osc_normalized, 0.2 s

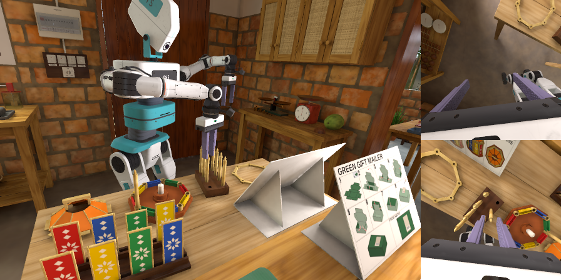R 491 -168 172, 0 0 -100, -20 -98 0, 34. L 350 375 300, 0 0 -100, 0 -100 0, 128. Base. Camera 837 -899 538, -40 85 -35, 90 44 6

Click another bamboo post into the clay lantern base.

[-0.001, 0.000, -0.152, 0.000, 0.000, 0.000, 0.48, 0.000, 0.000, 0.000, 0.000, 0.000, 0.000, -1.00, 0.000, 0.000, 0.000]
